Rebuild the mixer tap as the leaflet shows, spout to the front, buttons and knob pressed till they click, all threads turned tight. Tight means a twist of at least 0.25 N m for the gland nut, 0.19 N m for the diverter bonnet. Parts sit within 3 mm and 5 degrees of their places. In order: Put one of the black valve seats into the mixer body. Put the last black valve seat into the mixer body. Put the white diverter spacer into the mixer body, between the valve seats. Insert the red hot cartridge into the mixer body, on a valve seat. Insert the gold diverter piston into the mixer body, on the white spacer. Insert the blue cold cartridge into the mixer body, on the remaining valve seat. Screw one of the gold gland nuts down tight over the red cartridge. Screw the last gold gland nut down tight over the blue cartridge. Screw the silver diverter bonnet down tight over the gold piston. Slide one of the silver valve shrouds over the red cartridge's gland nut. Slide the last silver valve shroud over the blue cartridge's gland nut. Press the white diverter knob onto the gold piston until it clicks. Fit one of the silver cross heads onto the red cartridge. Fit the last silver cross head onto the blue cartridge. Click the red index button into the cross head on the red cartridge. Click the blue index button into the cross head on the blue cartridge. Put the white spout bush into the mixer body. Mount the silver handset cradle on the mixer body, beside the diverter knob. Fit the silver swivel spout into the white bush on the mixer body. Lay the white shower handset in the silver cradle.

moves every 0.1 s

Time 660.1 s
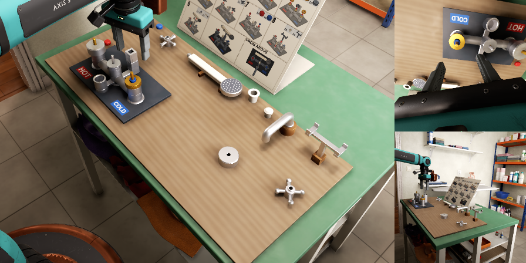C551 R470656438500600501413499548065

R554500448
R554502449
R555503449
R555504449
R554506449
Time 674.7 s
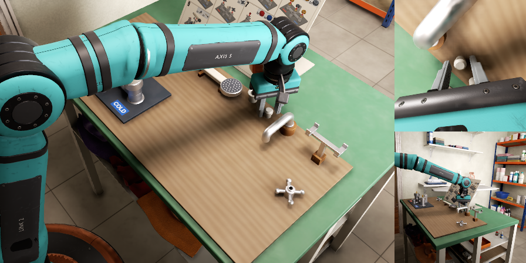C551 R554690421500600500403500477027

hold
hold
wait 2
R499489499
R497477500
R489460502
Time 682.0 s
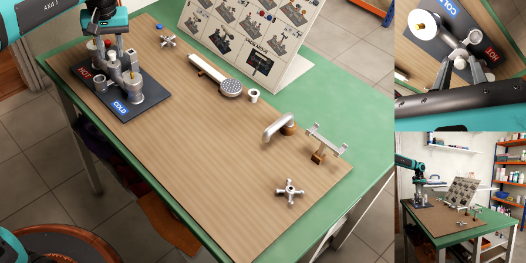C551 R451668452500600500401500487036

R502478501
R508472509
R517474520500501500503
R528483536
R537491547500502500503
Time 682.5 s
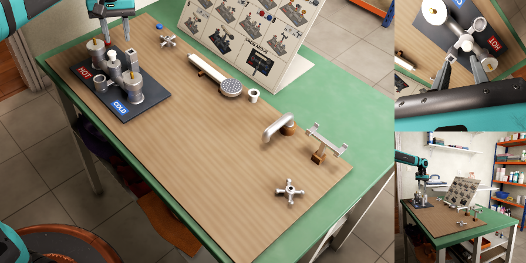C551 R457659459500600500401500488041

R543499554500502500500
R545504557500502500500
R545508557500502500500
R544514556500502499503
R542523552500503499500
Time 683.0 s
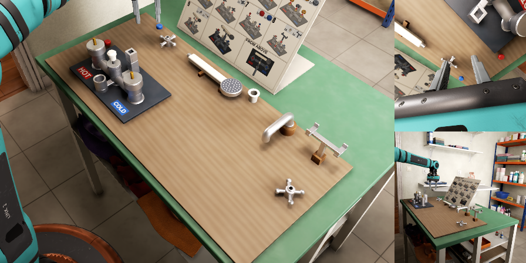C551 R475662482500600499400500491044

R538531547
R529539535501502500500
R519541523
R510536511
R504527504
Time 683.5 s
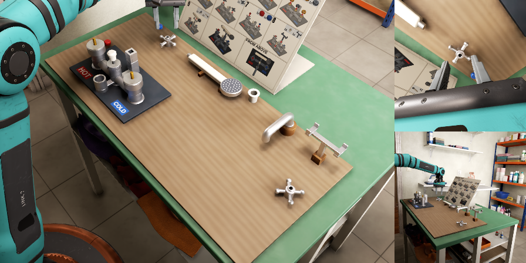C551 R485677495499600500400499493044

R501516500
hold
hold
hold
hold
R500506499500501500500
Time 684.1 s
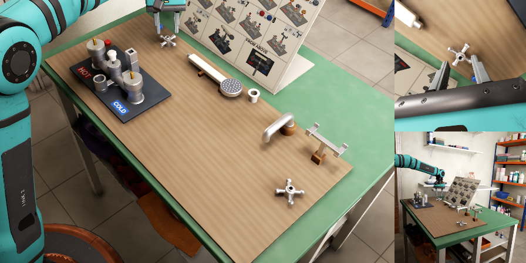C551 R485680495500600500400500493044

R499514499
R499522499
R499524499
R500520498
R500515498
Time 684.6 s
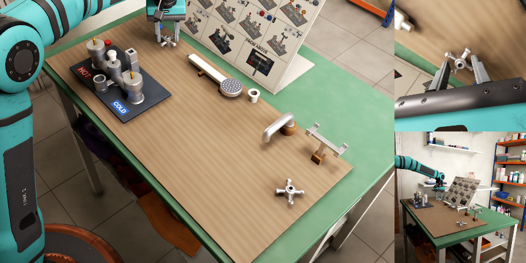C551 R485689495500600500400500494044

R500508498
hold
hold
hold
R500498499500500500477
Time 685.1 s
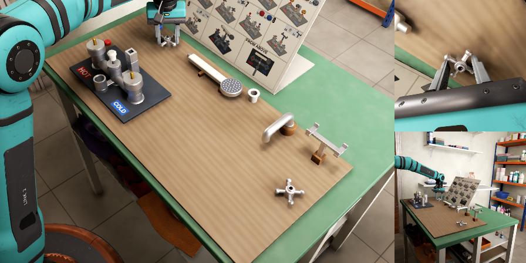C551 R485691495500600500400500494042

hold
hold
hold
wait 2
R499488499
R498476498
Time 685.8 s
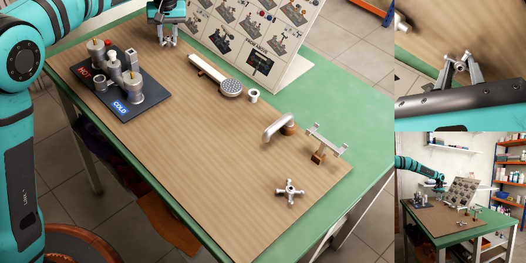C551 R485689495500600500400500494031

R494458496500501499500
R487445492500502499500
R476441485500503500500
R465443479500504500500
R454452473500505500500
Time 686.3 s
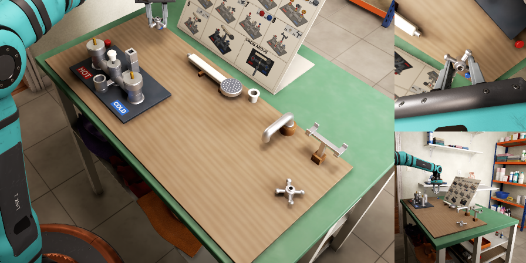C551 R477669490500600500400500498031

R446462469500505500500
R441472466500505500500
R438479465500505501500
R437486464500505501500
R438491465500504501500
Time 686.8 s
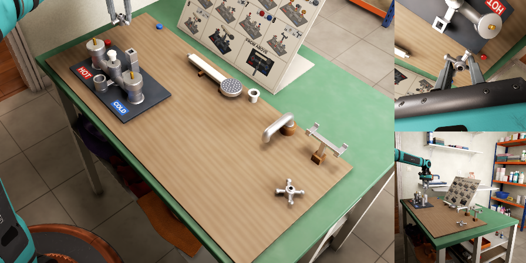C551 R453659478501600500400501505031

R443496468500503501500
R452500472500503500500
R466505480
R480509487
R491509494
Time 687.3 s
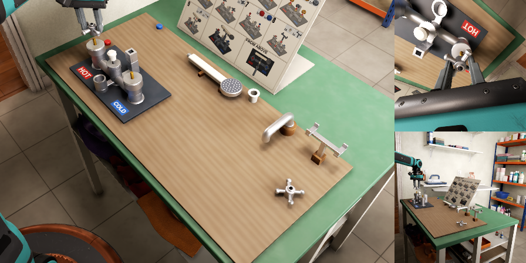C551 R437661469501600500400501508031

hold
R499500498
hold
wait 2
R500499499
R500501499
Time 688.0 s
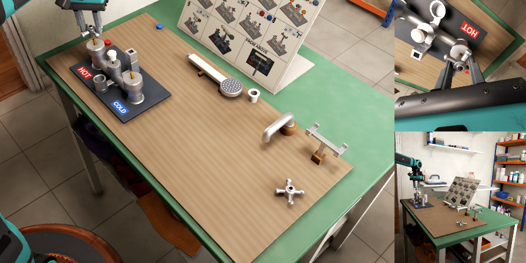C551 R436662469501600500400501508031

R500503499500501500500
R500505499
R500505499
R500505499
R500505498
